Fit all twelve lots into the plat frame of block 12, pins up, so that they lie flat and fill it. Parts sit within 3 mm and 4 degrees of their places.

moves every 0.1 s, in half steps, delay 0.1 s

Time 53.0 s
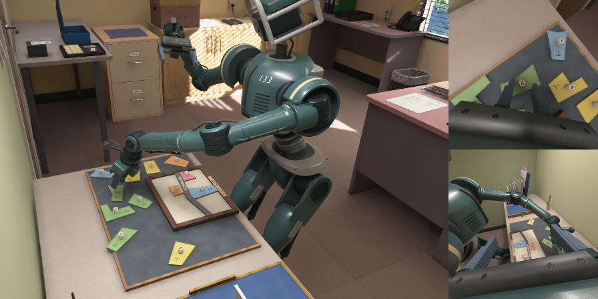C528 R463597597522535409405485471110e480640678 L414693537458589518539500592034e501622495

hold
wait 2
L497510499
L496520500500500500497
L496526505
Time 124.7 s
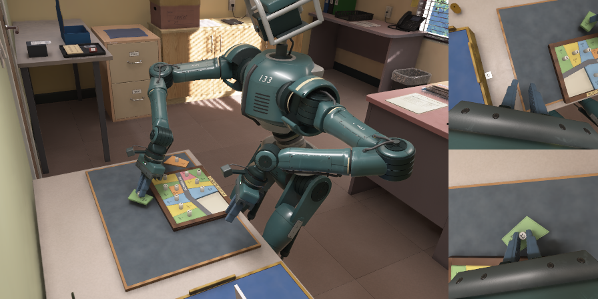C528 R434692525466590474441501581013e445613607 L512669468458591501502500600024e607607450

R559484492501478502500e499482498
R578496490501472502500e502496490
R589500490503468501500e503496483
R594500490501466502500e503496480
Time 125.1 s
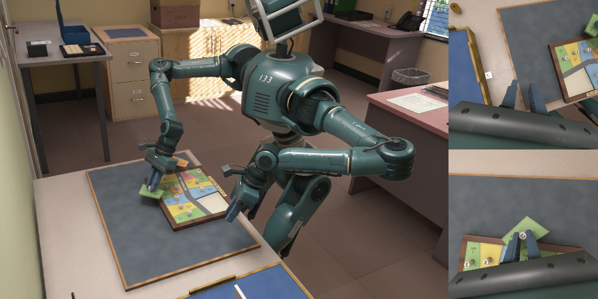C528 R446686523469590469429500571013e444610606 L512669468458591501502500600024e607607449

R596500490500466500500e504498478
R595498488500464500500
R593500489501464502500
R593500489501466502500
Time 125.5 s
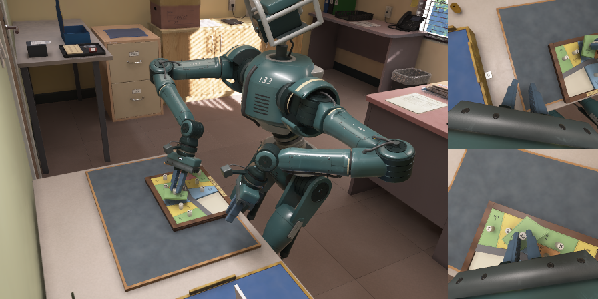C528 R467686521477590462413498549013e446609601 L512670468458591501502500600024e607609450

R593502489499466503500
R593502489498466501500e518500455
R591502490500468500500e518498455
R576508491501472502500
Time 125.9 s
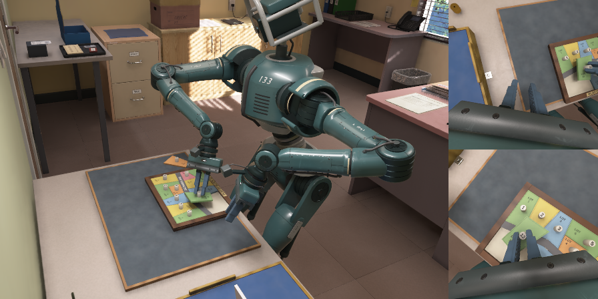C528 R488687518486589457403497525013e449610592 L512669468458591501502500600024e607608450

R557516493498478501500
R534520496500488500500
R515522499500494500500
R504518500
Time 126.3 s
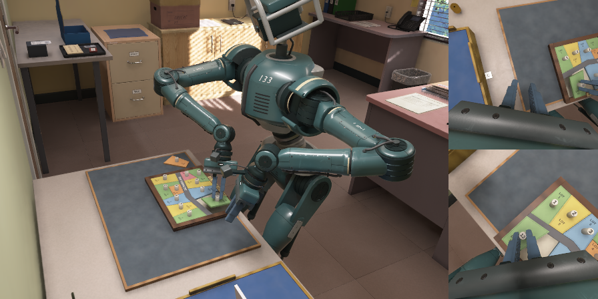C528 R501690516492589456400496508013e453613584 L512669468458591501502500600024e607608450

R500512500
hold
hold
hold
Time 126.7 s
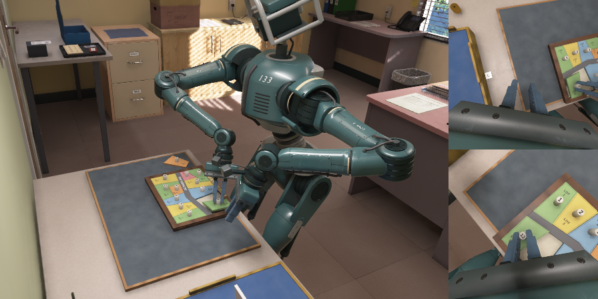C528 R502693516493589455400496507013e453615584 L512669468458591501502500600024e607608450

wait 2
R499502498
R497504499500502500500
R500506500
R500508500
hold
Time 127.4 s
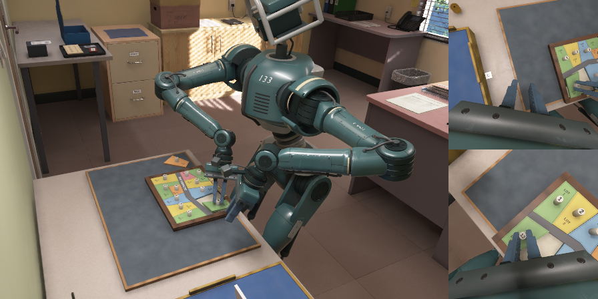C528 R502694516492589456400496508013e453616584 L512669468458591501502500600024e607608450

R503502501
hold
R502502499
R502504499499500498500
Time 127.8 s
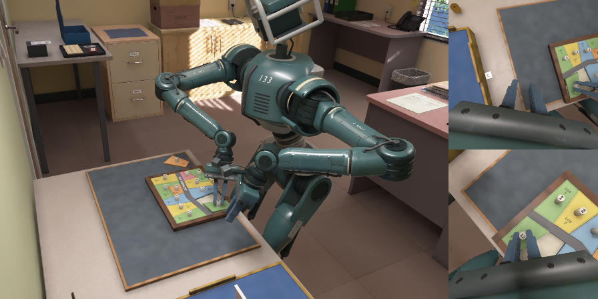C528 R502694516492589456400496508013e453617584 L512669468458591501502500600024e607608450

R500506500500500496500
R500506500503500492500
R499506498504500491500
hold
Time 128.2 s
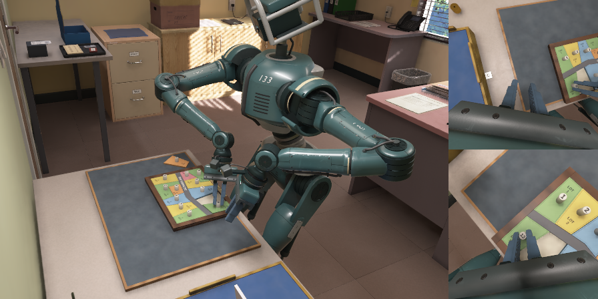C528 R502696516496590456400500508013e453617585 L512669468458591501502500600024e607608450

hold
R500500500500500500510
hold
hold
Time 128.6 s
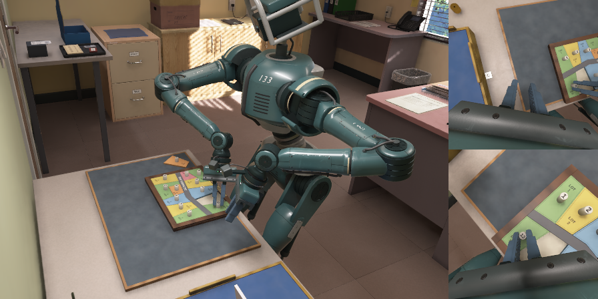C528 R502696516497590457400501508018e453617585 L512669468458591501502500600024e607608450

hold
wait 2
R500488500
R498474501e496472500
R495466507500498500500e494468505
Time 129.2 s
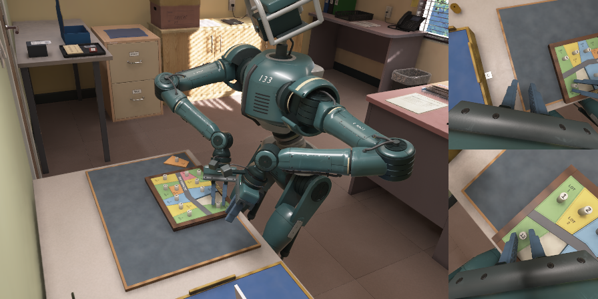C528 R502695516497590457400501508023e453617585 L512669468458591501502500600024e607608450

R490470516502496499510
R479482538502494499500
R467494559501490502500
R457500578501484502500e470474582
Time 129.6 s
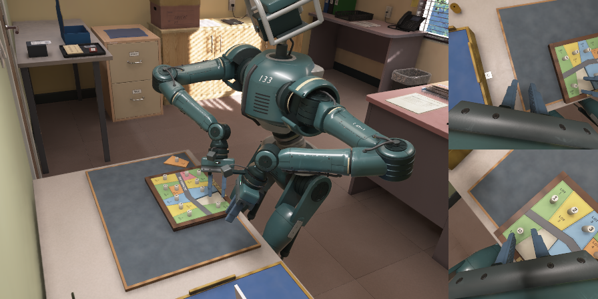C528 R499689520499591458400501505033e450611590 L512669468458591501502500600024e607608450

R450502591502482499500e470466600
R447502594504482500500e478464607
R447500594504482500500e488460609
R449500593503482501500e498482624
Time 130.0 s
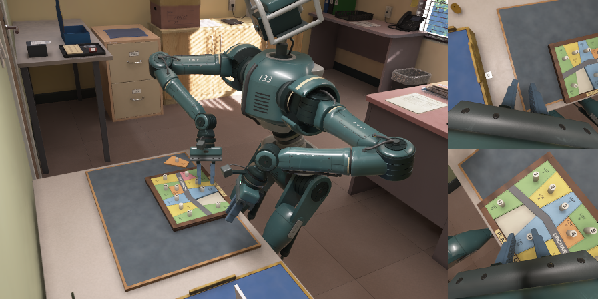C528 R489689539503591459400500493033e444604611 L512669468458591501502500600024e607607449

R449500593503482501500e510502639
R449500593503482501500e524510640
R448500592503482501500e538512637
R449502593503480501500e553518630
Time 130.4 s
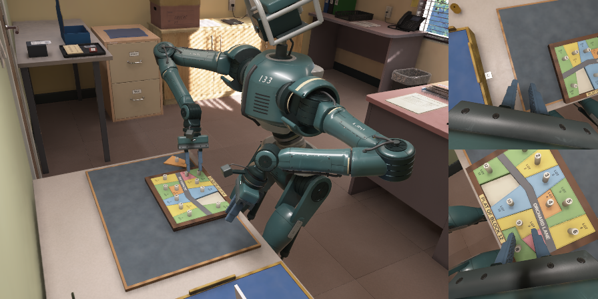C528 R477688560508592461402500479033e446603641 L512669468458591501502500600024e607608450

R448502592503480501500e563522623
R446502592503480501500e571524610
R448502592503482501500
R456502581503484501500
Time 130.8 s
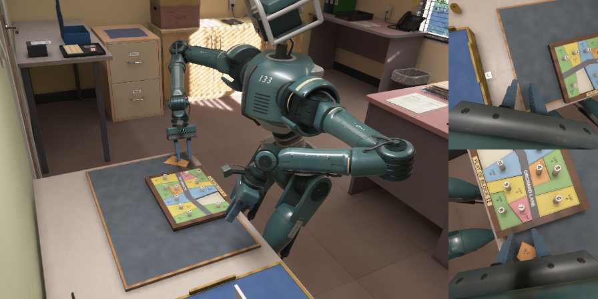C528 R466689581513592464406500466033e459607669 L512669468458591501502500600024e607608450

R466504562503486501500
R477512539501490502500
R487516518
R496514506
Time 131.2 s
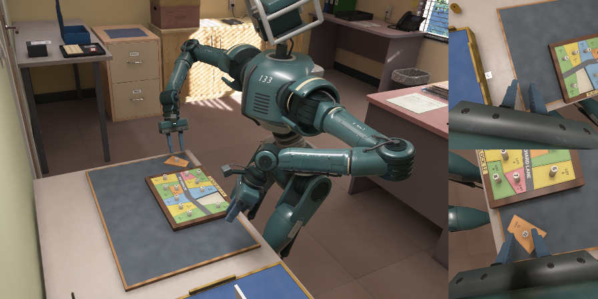C528 R458690595516593466410500457033e469608679 L512669468458591501502500600024e607608450

R500510500
R500506500
R500502500
hold
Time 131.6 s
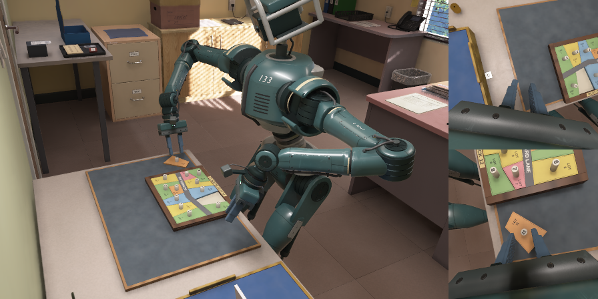C528 R458692596516593466410500456033e468608678 L512669468458591501502500600024e607608450

hold
hold
R501508497
R502518495500500500497
R502526495
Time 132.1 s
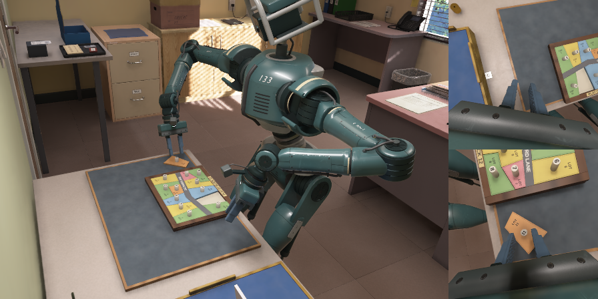C528 R458693596516593466410500457033e468608678 L512669468458591501502500600024e607608450

R503528496500500500497
R501520497
R501510497
R500504500
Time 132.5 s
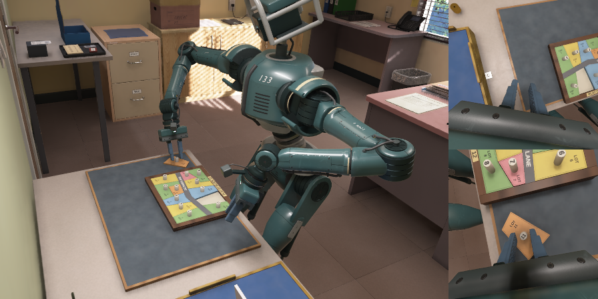C528 R458698595516593466410500456027e465610676 L512669468458591501502500600024e607608450

hold
hold
R500500500500500500479
hold
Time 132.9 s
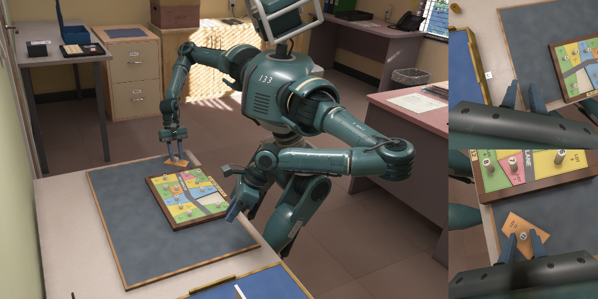C528 R458699595516593466410500456027e465610675 L512669468458591501502500600024e607608450

hold
hold
hold
hold
R500484500
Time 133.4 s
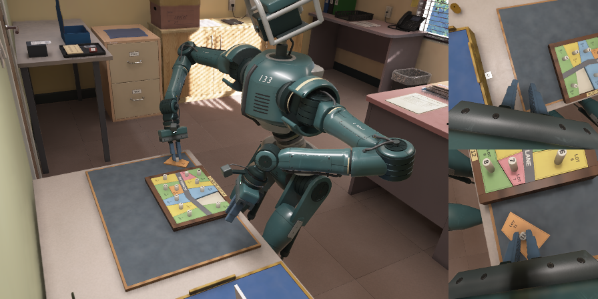C528 R458699595516593466410500456013e465610675 L512669468458591501502500600024e607608450

R500466500
R501450497500504500500
R504444494500508500500
R508460485500514500500
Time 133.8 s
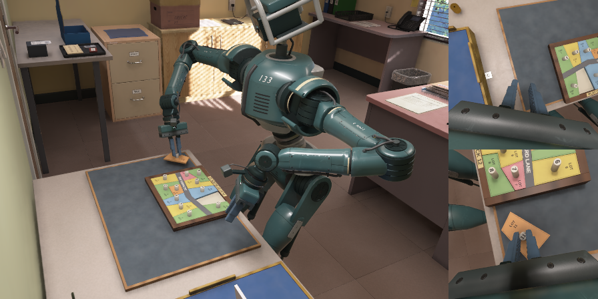C528 R458692595515593466409499458013e468609678 L512669468458591501502500600024e607608450

R514480475502522499500
R519494466502530499500e480496483
R521500462501536502500e476496474
R521500462501538502500
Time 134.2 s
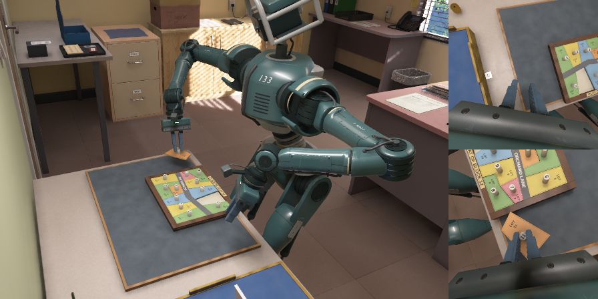C528 R461686590510593465404500473013e467607677 L512669468458591501502500600024e607608450

R520500461502538499500
R514500457502538499500
R508500453500538500500
R504498451500538500500
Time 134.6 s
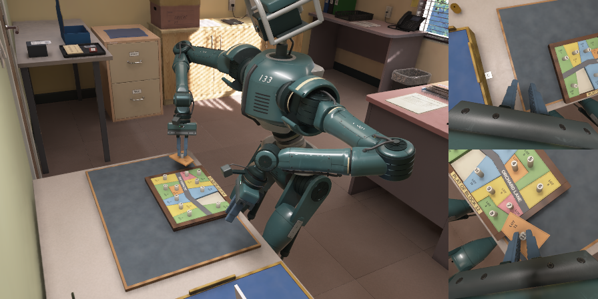C528 R465686580500594465400500501013e460608669 L512669468458591501501500600024e607607449

R506498450501540497500
R513500451501540497500e462514430
R518500452502538499500e465518426
R525498456500538500500e471522425
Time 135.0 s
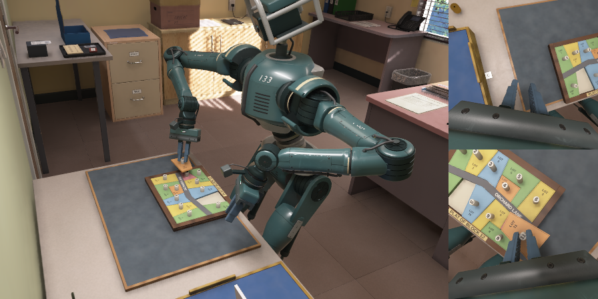C528 R467686568489594467406501534013e449613651 L512669468458591501502500600024e607607449

R529500460500538500500e475524425
R532500466502538499500e481526422
R534500469501538497500e488528423
R536500477499538498500
